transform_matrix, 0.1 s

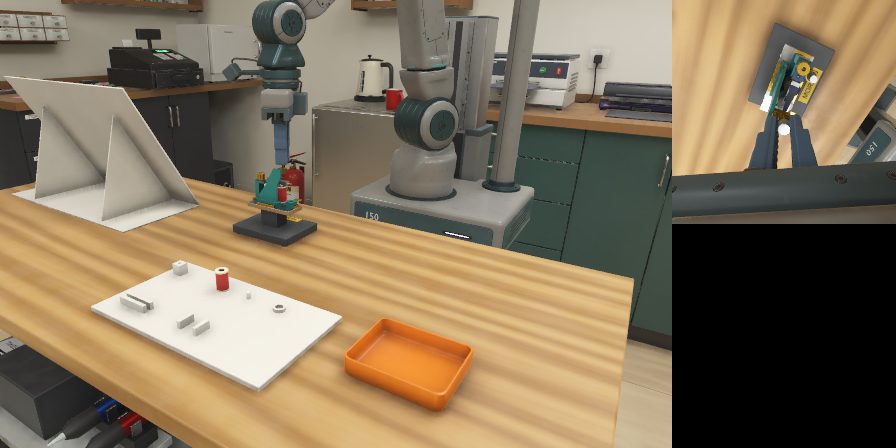R 412 -128 152, 0 0 -100, -89 -47 0, 11. Base. Camera 1090 413 353, -79 -50 -36, -54 84 1
matrix: 0.465 -0.885 -0.001 0.412 -0.885 -0.465 -0.002 -0.128 0.001 0.002 -1.000 0.152; gripper: 0.011
base: 0.000 0.000 0.000

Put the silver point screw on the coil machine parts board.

matrix: 0.462 -0.887 -0.001 0.413 -0.887 -0.462 -0.002 -0.128 0.001 0.002 -1.000 0.159; gripper: 0.000
